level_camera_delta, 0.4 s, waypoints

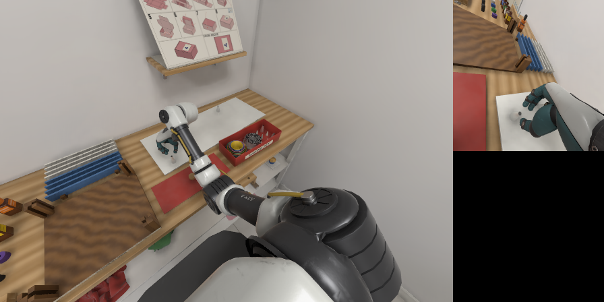R -246 520 458, 1 100 0, -100 1 2, 22, tips 15 28 125, 24 66 126, 7 65 125, -10 40 66, -21 39 59. Base. Camera 608, 1 75 66, 100 -2 0

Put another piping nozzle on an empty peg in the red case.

R495536499500500501501t500500500i500500500m500500501r500501499l500500500 B500500500
